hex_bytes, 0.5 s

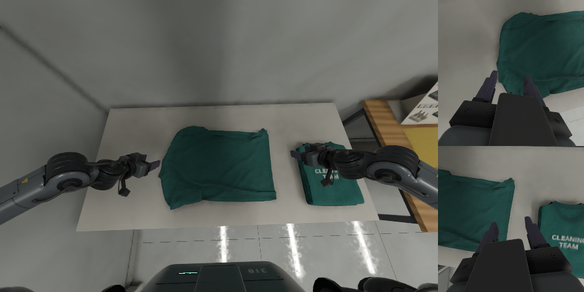R 349 591 204, -14 86 48, 96 -1 29, 59. L -294 607 167, 15 89 44, 93 2 -38, 57. Base. Camera 865, 0 93 36, 100 0 0

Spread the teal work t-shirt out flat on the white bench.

80080080080080080060365799A92B6A26E0B536E7800800800
